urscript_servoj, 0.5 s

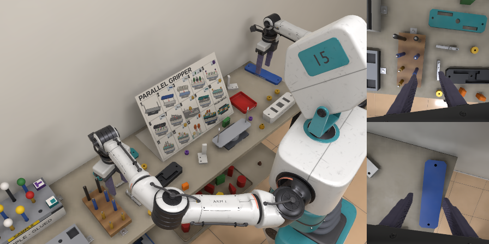R joints 89 57 -92 44 -88 87 -9, 523 -572 903, -1 1 -100, -7 -100 -1, 72. L joints 107 47 -109 66 104 -89 20, 561 389 983, 0 0 -100, 7 -100 0, 52. Torso joints 358. Base. Camera -45 795 2070, 42 -53 -74, -79 -62 0
servoj([1.5446, 0.9896, -1.6092, 0.7663, -1.5276, 1.5261, -0.1530]) # right
rq_move(112) # right
servoj([1.8721, 0.8238, -1.9109, 1.1445, 1.8069, -1.5465, 0.3500]) # left
rq_move(152) # left
set_torso([0.358])
set_base([0.000, 0.000, 0.0000])

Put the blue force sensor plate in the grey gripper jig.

servoj([1.5243, 0.9799, -1.6113, 0.7485, -1.5296, 1.5033, -0.1640]) # right
set_base([0.000, 0.000, -0.0002])
